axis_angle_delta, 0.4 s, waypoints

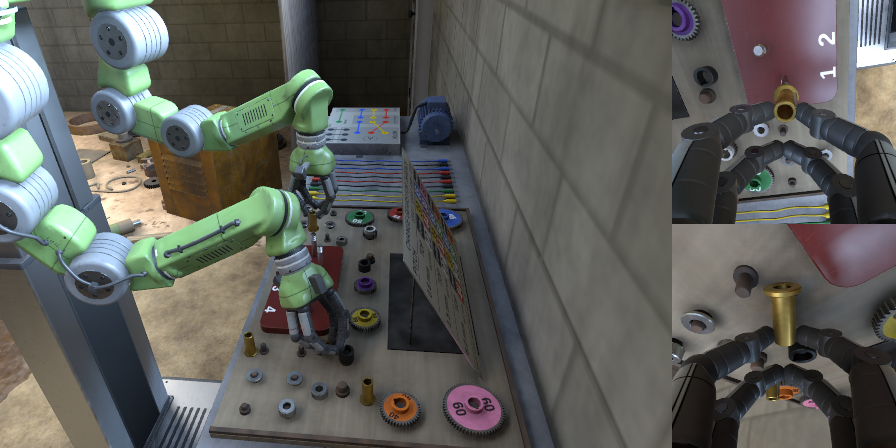R 528 -197 52, 38 -30 -87, 62 78 0, 15, tips 18 -14 147, 18 17 146, -18 6 146, -18 -7 146. L 461 114 145, 0 -1 -100, -98 17 0, 13, tips 18 15 146, 18 -14 146, -18 -6 145, -18 6 145. Base. Camera 625 -765 656, -11 84 -53, 99 11 -4

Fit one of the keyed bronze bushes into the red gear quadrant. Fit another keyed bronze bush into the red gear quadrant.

right position: -0.8 0.6 0.5; rotation: 0.61 0.79 0.00 18.4; gripper: 0.0; thumb: 0.0 0.3 -0.1; index: 0.0 -0.5 -0.1; middle: 0.0 -0.4 -0.1; ring: 0.0 0.3 -0.1
left position: 0.0 0.0 0.0; gripper: 0.0; thumb: 0.0 -0.8 -0.3; index: 0.0 1.0 -0.3; middle: 0.0 0.9 -0.4; ring: 0.0 -0.9 -0.4
base: 0.0 0.0 0.0
